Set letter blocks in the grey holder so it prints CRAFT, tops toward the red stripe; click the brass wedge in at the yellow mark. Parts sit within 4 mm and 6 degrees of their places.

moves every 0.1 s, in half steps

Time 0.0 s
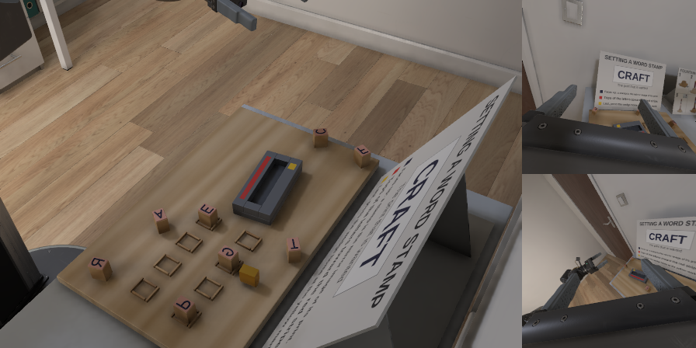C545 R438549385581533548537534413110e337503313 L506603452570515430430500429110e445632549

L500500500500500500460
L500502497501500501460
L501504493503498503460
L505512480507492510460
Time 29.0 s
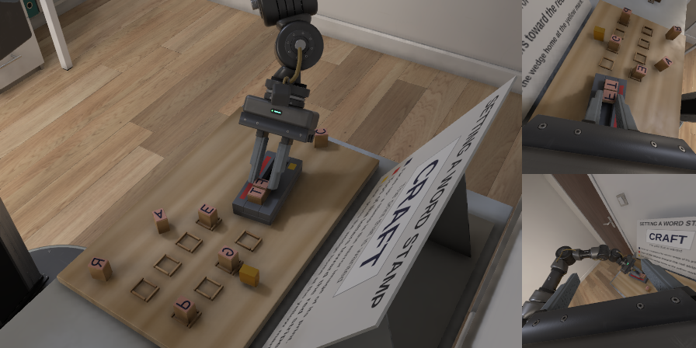C545 R438549385581533547537534413110e338503313 L496654407473578443409499542023e487567496

hold
hold
hold
L500500500500500500521
hold
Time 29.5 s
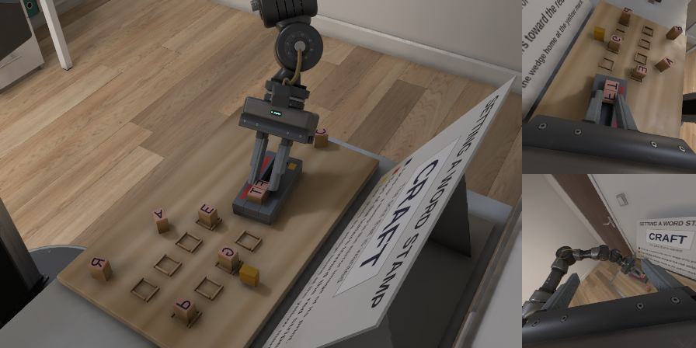C545 R438549385581533547537534413110e338503313 L496654406473578443409500542023e487568496

hold
hold
hold
hold
R500500497 L499496501
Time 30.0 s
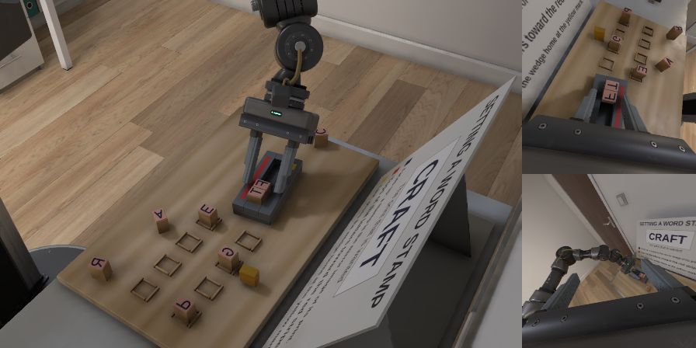C545 R438549385581533547537534413110e338503313 L496654406473578443409500542044e487568496

R501500493500502500500 L499490501
R501500479500506500500e493512487 L500480500
R502498460500512500500e484520479 L499468499500498500500
R504498439500518500500e478530471 L494466497501490499500
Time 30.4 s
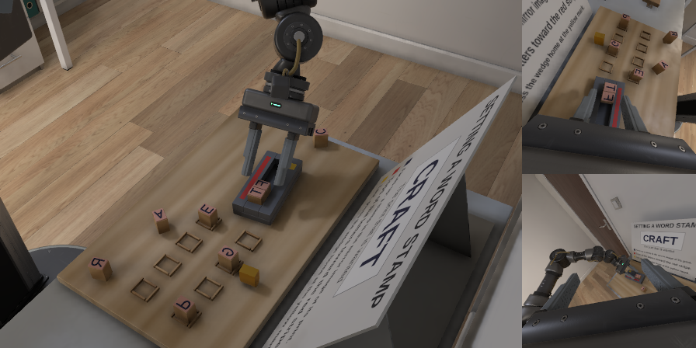C545 R439549379584533542531534411110e336505311 L496649406474578443409500541044e487565497

R503498422500524500500e474538463 L487474493504478499500
R500500411500526500500e473546459 L476486488507458499500
R498500408500526500500e471550458 L464496485513438498500
R495500417500524500500e474544466 L457498481514424500500
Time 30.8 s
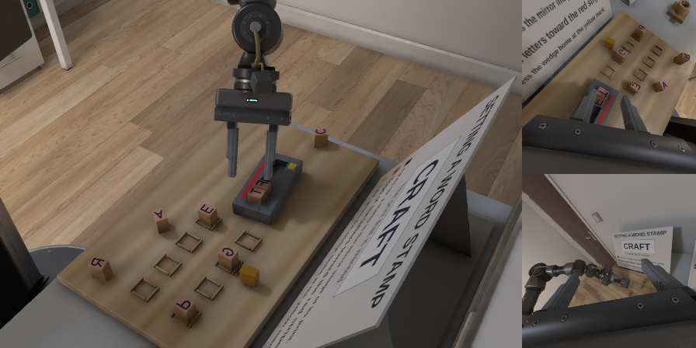C545 R439549361590533527515534407110e330515302 L490647404495582443400499507044e486562500

R492498428500522500500e479538473 L453500479514416500500
R492498448500518500500e486526483 L455500481514414503500
R495500470e494514492 L456500482514416506500
R498500487499504501500e497504497 L456500482513414507500
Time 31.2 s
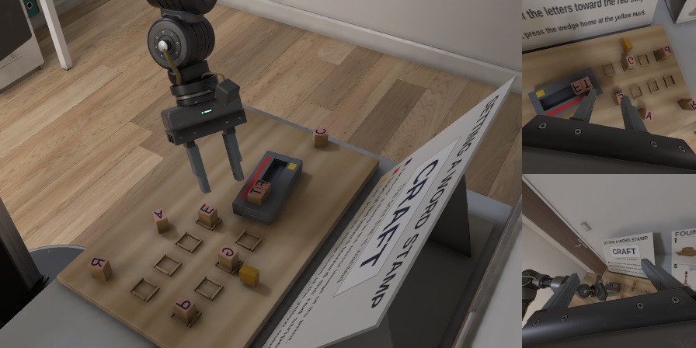C545 R437549351593533518506534406110e326521298 L480647400524587458414499448044e484555482

R499500496 L455502484511414508500
L455502484511412511500
L453502485510412513500e441480363
L452500486509410514500
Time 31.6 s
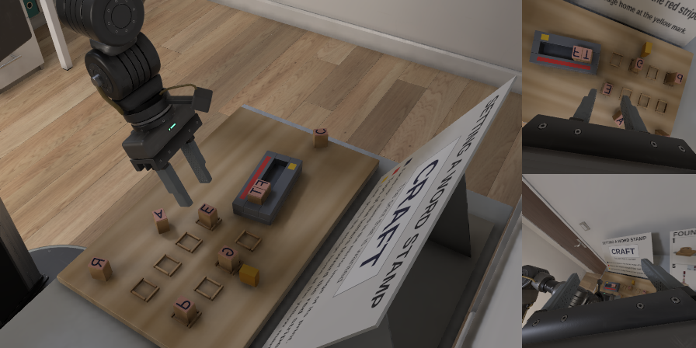C545 R437549351592534517505534406110e326521298 L471647397536592484461499408044e474549453

L448500488506410514500e445494404
L448502488502412516500e447492420
L450502488500418514500e456490440
L459502491499430513500e464492457
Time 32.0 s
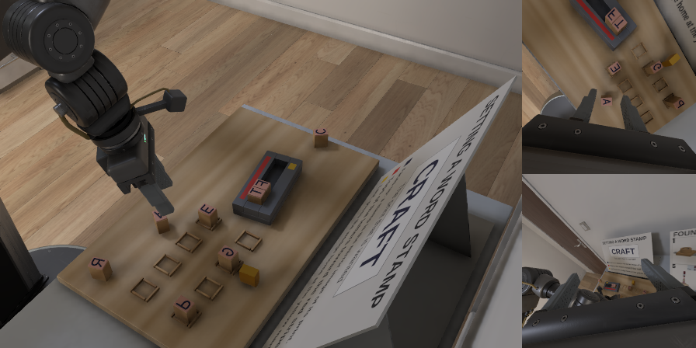C545 R437549351593534517505534406110e326521298 L460648395529596506521500402044e463548437

L467506493499448510500e480500475
L480510497499468507500
L492514500
L497514500500496500500
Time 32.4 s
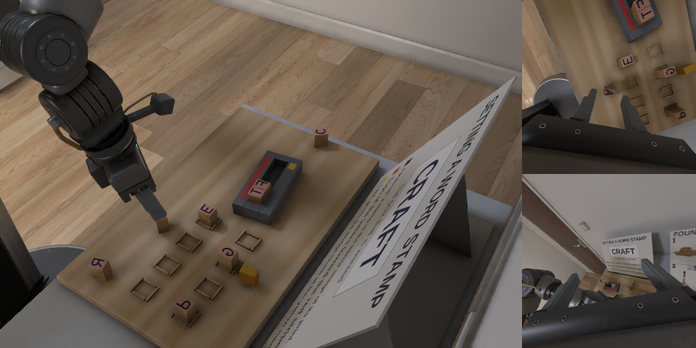C545 R437549351592534517505534406110e326521298 L456650394523597511540500408044e461549433

L500510500
hold
hold
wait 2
L500500500
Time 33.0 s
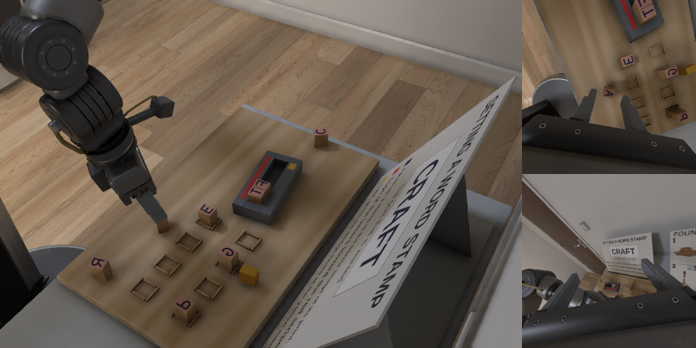C545 R437549351593534517505534406110e326521298 L456651394524597511541500409044e460550433

hold
L500506500
L501514499
L501524499
L500532500
